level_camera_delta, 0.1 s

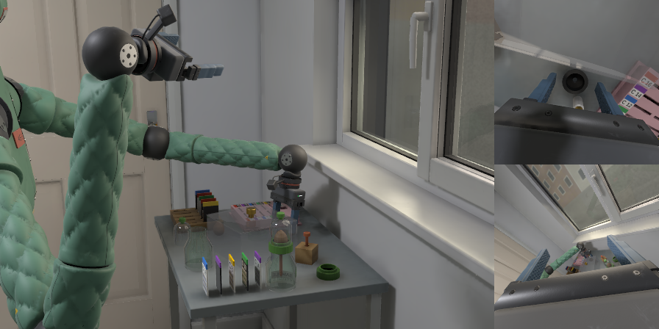R -100 93 1210, 58 7 81, 72 43 -55, 110. L 100 666 1863, -14 98 -10, -57 0 82, 74. Base. Camera 709, 0 25 97, 100 2 0

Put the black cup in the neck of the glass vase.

R500500500 L501514500500500500492 B500500500
